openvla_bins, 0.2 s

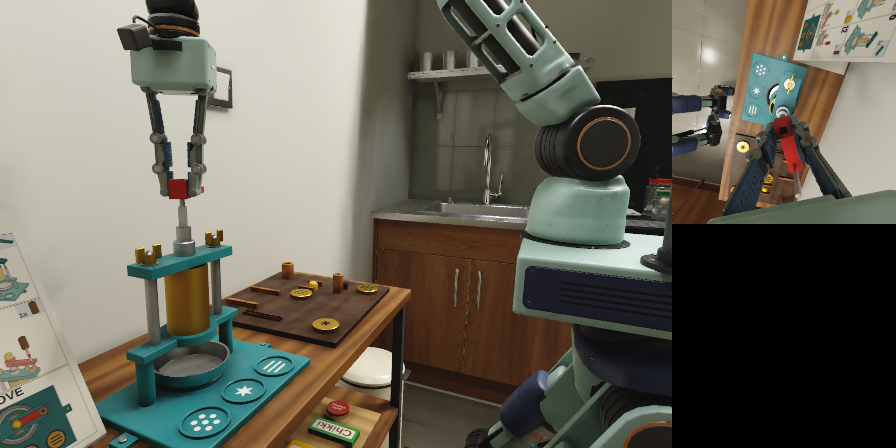R -215 -60 562, -2 99 17, -100 -1 -8, 23. Base. Camera 339, 1 -99 -17

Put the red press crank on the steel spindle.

128 132 129 128 128 128 0 128 128 128
